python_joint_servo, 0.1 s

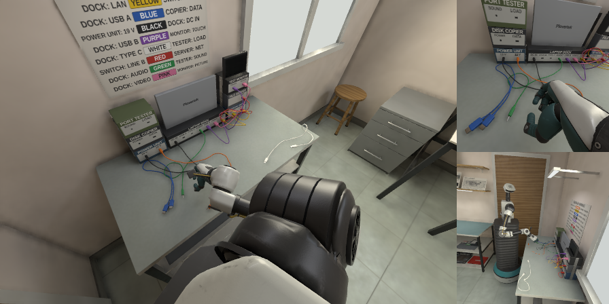R joints -27 26 124 0 -53 75, 364 -314 865, 35 35 -87, 72 -70 0, 10, tips 18 29 106, 18 65 108, 6 43 74, -10 40 66, -22 39 59. Torso joints 396. Base. Head -56 48. Camera 40 -68 1496, 36 -55 -75, -83 -56 1
arm.servo_j([-0.468, 0.450, 2.170, -0.001, -0.920, 1.317])
arm.gripper.move(0.010)
arm.move_thumb(0.018, 0.029, 0.106)
arm.move_index(0.018, 0.065, 0.108)
arm.move_middle(0.006, 0.043, 0.074)
arm.move_ring(-0.010, 0.040, 0.066)
arm.move_little(-0.022, 0.039, 0.059)
torso.move(0.396)
base.move(0.000, 0.000, 0.000)
head.move(-0.978, 0.841)

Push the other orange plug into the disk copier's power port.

arm.servo_j([-0.473, 0.463, 2.167, 0.003, -0.911, 1.329])
arm.move_thumb(0.018, 0.029, 0.107)
arm.move_middle(0.006, 0.044, 0.074)
arm.move_little(-0.021, 0.039, 0.059)
base.move(-0.009, -0.010, 0.026)
